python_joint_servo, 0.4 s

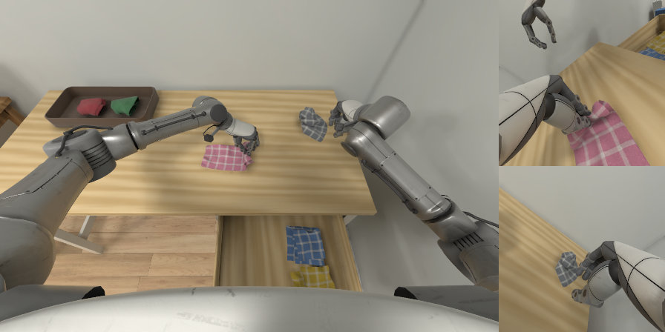R joints 19 42 -26 121 16 -77 46, 626 -288 1003, 18 0 -98, 98 0 18, 28, tips 15 29 134, 25 73 135, 7 73 136, -11 73 132. L joints 53 32 -64 84 90 -50 -44, 628 5 877, 0 -11 -99, 1 99 -11, 0, tips 17 -39 135, 25 -53 135, 7 -56 135, -11 -52 132. Torso joints 832. Base. Head 0 56. Camera 128 -1 1519, 56 0 -83, 0 -100 0
right.servo_j([0.330, 0.735, -0.460, 2.116, 0.277, -1.345, 0.795])
right.gripper.move(0.028)
right.move_thumb(0.015, 0.029, 0.134)
right.move_index(0.025, 0.073, 0.135)
right.move_middle(0.007, 0.073, 0.136)
right.move_ring(-0.011, 0.073, 0.132)
left.servo_j([0.933, 0.558, -1.109, 1.475, 1.576, -0.872, -0.767])
left.gripper.move(0.000)
left.move_thumb(0.017, -0.039, 0.135)
left.move_index(0.025, -0.053, 0.135)
left.move_middle(0.007, -0.056, 0.135)
left.move_ring(-0.011, -0.052, 0.132)
torso.move(0.832)
base.move(0.000, 0.000, 0.000)
head.move(0.001, 0.976)

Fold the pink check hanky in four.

left.servo_j([0.891, 0.631, -1.022, 1.514, 1.684, -0.887, -0.871])
left.move_thumb(0.019, -0.057, 0.129)
left.move_index(0.023, -0.044, 0.132)
left.move_middle(0.007, -0.052, 0.133)
left.move_ring(-0.011, -0.051, 0.132)
